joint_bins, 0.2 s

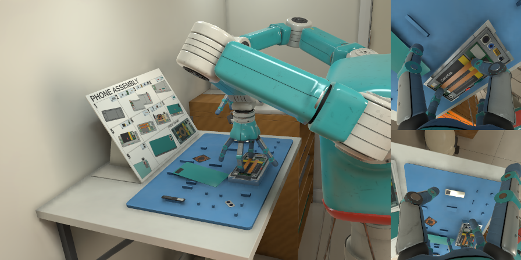R joints 102 69 -83 111 108 -85 -82, 433 -234 126, 0 0 -100, -82 57 0, 83, tips 0 -48 123, 97 0 108, 0 49 123, -95 0 110. L joints 119 28 -101 108 -69 60 3, 347 4 44, -1 0 -100, -2 -100 0, 76, tips 0 45 123, 78 0 121, 0 -45 123, -83 0 119. Torso joints 339. Base. Camera 83 892 480, 40 -85 -33, -91 -39 -9

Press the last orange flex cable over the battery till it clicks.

128 128 128 128 128 128 128 168 128 128 128 128 128 128 128 128 128 128 128 128 128 128 128 128 127 127 129 114 128 128 128 130 128 127 128 127 128 127 128 127 128 128 128 128
